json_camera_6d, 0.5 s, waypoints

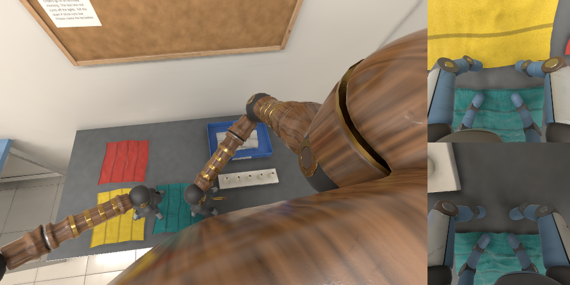R -38 321 979, 13 42 90, -67 70 -23, 69, tips 0 -49 176, 43 0 175, 0 40 174, -39 0 174. L -323 331 971, -13 44 89, -72 -65 22, 95, tips 0 58 178, 57 0 178, 5 -56 178, -52 2 178. Base. Head -28 64. Camera 1861, 0 -44 -90
{"right": {"position": [-0.038, 0.321, 0.979], "rotation": [0.730, 0.571, -0.376, -0.671, 0.705, -0.231], "gripper": 0.069, "thumb": [0.000, -0.049, 0.176], "index": [0.043, 0.000, 0.175], "middle": [0.000, 0.040, 0.174], "ring": [-0.039, 0.000, 0.174]}, "left": {"position": [-0.323, 0.331, 0.971], "rotation": [-0.676, 0.616, -0.403, -0.725, -0.654, 0.217], "gripper": 0.095, "thumb": [0.000, 0.058, 0.178], "index": [0.057, 0.000, 0.178], "middle": [0.005, -0.056, 0.178], "ring": [-0.052, 0.002, 0.178]}, "base": [0.000, 0.000, 0.000], "head": [-0.480, 1.119]}

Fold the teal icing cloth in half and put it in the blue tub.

{"right": {"position": [-0.041, 0.318, 0.981], "rotation": [0.729, 0.575, -0.372, -0.673, 0.703, -0.232], "gripper": 0.093, "thumb": [0.000, -0.055, 0.179], "index": [0.055, 0.000, 0.179], "middle": [0.000, 0.059, 0.179], "ring": [-0.059, 0.000, 0.179]}, "left": {"position": [-0.319, 0.328, 0.975], "rotation": [-0.673, 0.619, -0.405, -0.727, -0.656, 0.204], "gripper": 0.090, "thumb": [0.000, 0.055, 0.178], "index": [0.055, 0.000, 0.178], "middle": [0.000, -0.055, 0.178], "ring": [-0.055, 0.000, 0.179]}, "base": [0.000, 0.000, 0.000], "head": [-0.480, 1.119]}
